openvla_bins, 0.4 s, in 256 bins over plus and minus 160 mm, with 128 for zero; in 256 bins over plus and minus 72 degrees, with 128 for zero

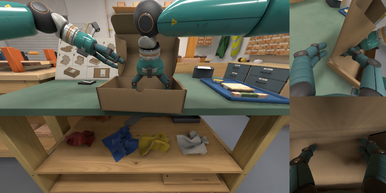R 25 -22 399, 6 67 74, 100 1 -9, 115, tips 0 -66 145, 12 65 146, -12 66 146. L -106 -137 387, 80 38 46, 44 13 -89, 55, tips 0 36 145, 12 -36 146, -12 -36 146. Base. Head 0 24. Camera 1012, 0 -91 -40

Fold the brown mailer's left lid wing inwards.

128 128 128 128 128 128 201 128 128 128 128 128 128 128 127 128 139 121 148 112 113 126 118 128 128 128 128 128 128 128 128 128 128 128 128 128 128
